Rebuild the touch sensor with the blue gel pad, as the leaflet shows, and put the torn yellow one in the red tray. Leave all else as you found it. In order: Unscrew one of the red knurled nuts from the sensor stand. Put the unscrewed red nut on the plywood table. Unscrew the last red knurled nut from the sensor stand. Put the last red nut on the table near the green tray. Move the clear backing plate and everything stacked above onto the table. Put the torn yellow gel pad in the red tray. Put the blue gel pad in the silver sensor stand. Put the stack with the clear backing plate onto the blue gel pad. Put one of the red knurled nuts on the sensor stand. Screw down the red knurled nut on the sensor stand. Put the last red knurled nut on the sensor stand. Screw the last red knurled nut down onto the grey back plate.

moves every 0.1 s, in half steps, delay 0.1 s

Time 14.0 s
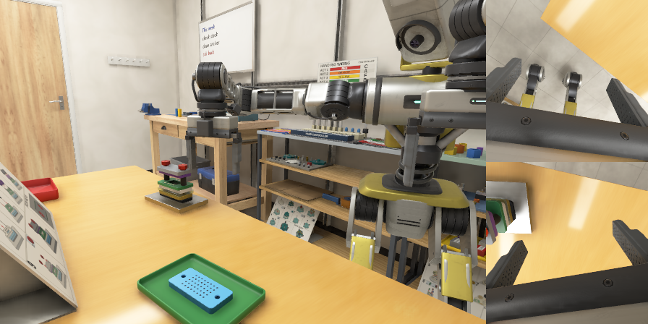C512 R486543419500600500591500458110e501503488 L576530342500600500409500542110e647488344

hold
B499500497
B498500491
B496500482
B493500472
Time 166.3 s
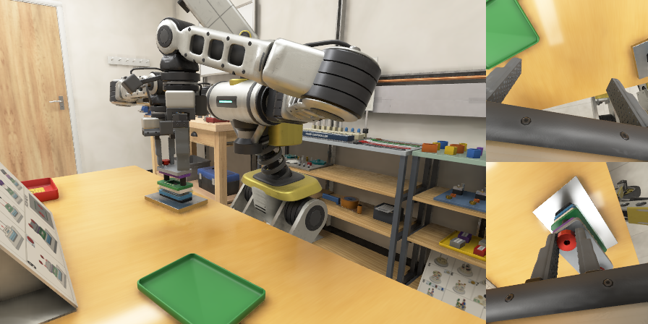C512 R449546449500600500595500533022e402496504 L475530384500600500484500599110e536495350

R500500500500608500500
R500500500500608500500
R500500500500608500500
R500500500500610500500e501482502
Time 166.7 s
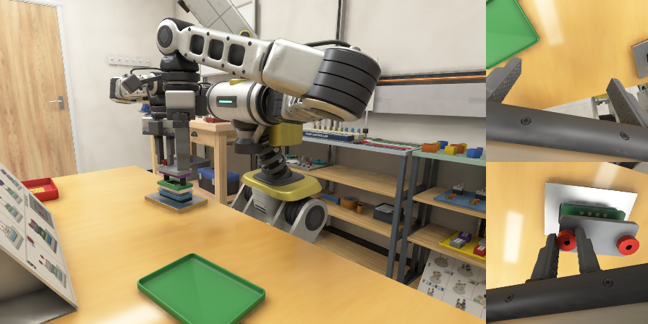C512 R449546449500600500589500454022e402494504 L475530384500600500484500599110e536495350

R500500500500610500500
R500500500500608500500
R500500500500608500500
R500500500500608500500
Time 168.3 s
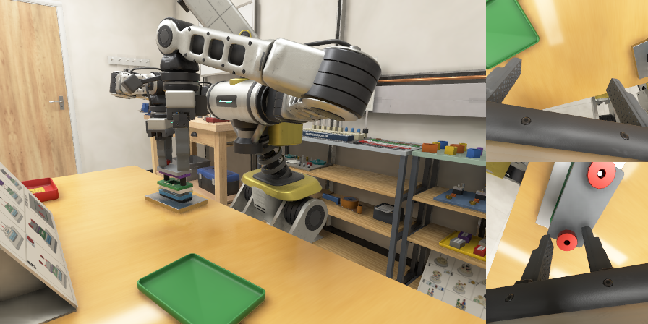C512 R449546450500600500502500400038e402490505 L475530384500600500484500599110e536495350

R500500500500390500500
R500500500500390500500
R500500500500390500500
R500500500500390500500
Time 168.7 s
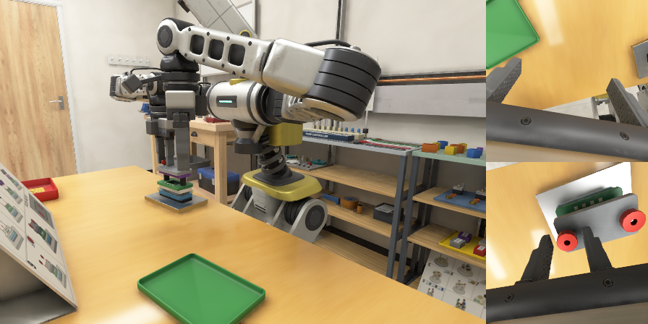C512 R449546450500600500575500434038e402492505 L475530384500600500484500599110e536495350

R500500500500390500500
R500500500500388500500
R500500500500388500500e500506498
R500500500502390500500
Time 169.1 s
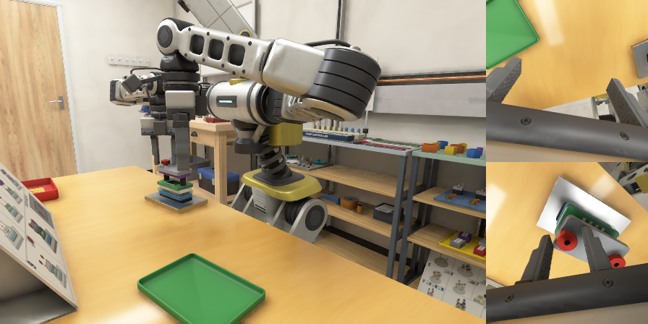C512 R449546450500600500597500522038e402496504 L475530384500600500484500599110e536496350

R500500500500390500500
R500500500500390500500
R500500500500390502500
R500500500500390500500e500504498
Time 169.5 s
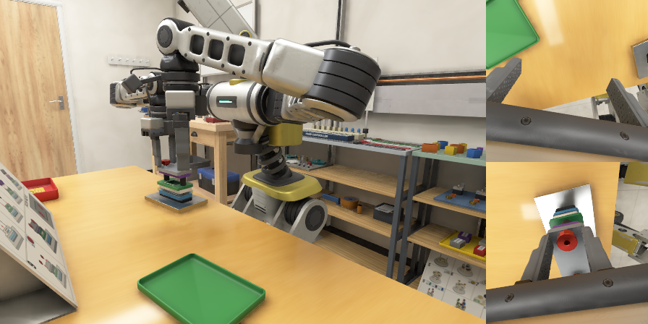C512 R449546450500600500558500581038e402498504 L475530384500600500484500599110e536496350

R500500500500390500500
R498500500500390500500
R500500500500390500500
R500502500500390500500
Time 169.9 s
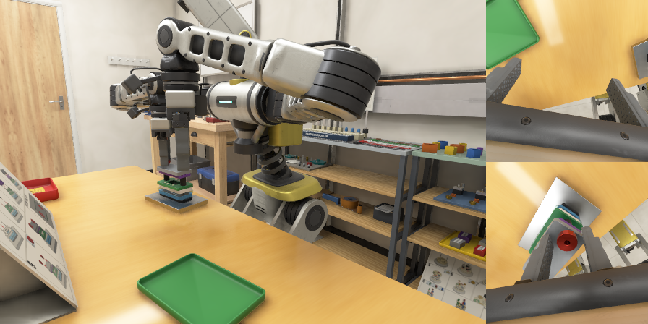C512 R449546450500600500469500595038e402500503 L475530384500600500484500599110e536496350

R500500500500388500500
R500500500500388500500e500502500
R500500500500390500500
R500500500500390500500
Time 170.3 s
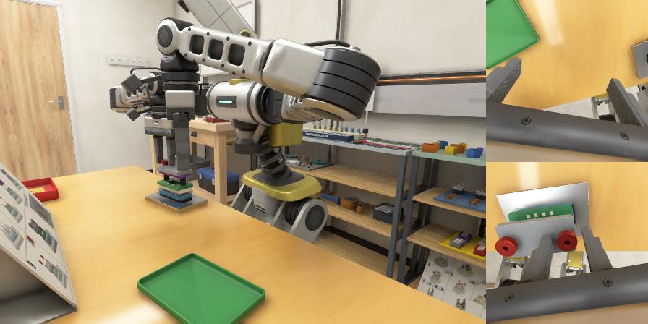C512 R449546450500600500413500550038e402502503 L475530384500600500484500599110e536495350

R500500500500390500500
R500500500500394500500
R500500500500408500500
R500500500500434500462
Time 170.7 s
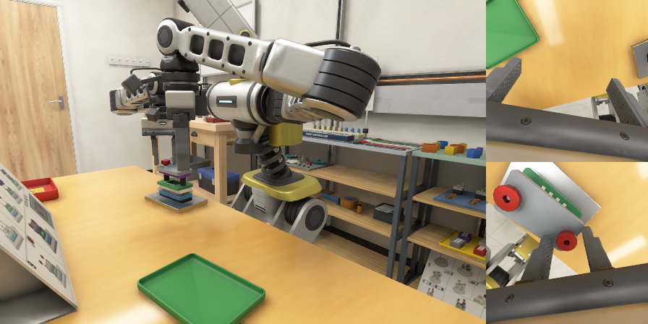C512 R449546449500600500406500465038e402504503 L475530384500600500484500599110e536495350

R500500500500488500500
R500500500500542500500
R500500500500580500500
R500500500500600500500e497488505
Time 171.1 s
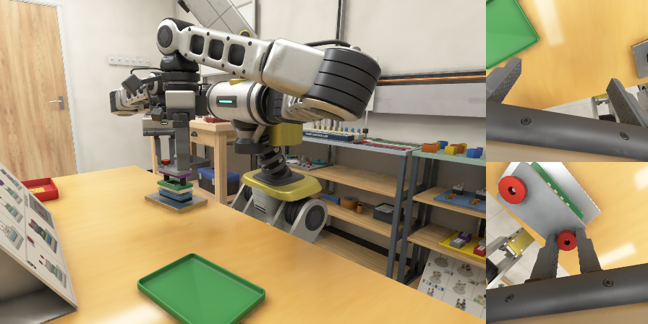C512 R449546450500600500403500476023e402504503 L475530384500600500484500599110e536495350

R500500500500608500500
R500500500500608500500
R500500500500608500500
R500500500500610500500
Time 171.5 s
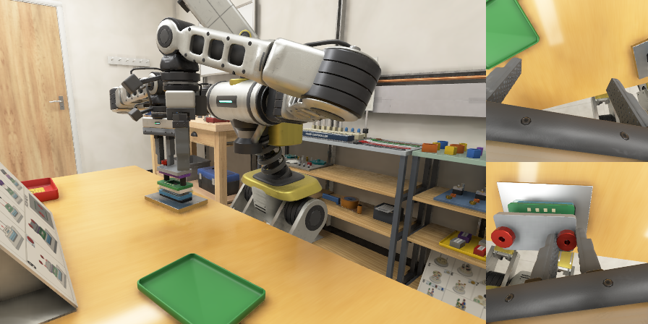C512 R449546450500600500415500553023e402502503 L475530384500600500484500599110e536495350

R500500500500610500500
R500500500500608500500e499484504
R500500500500608500500
R500500500500608500500
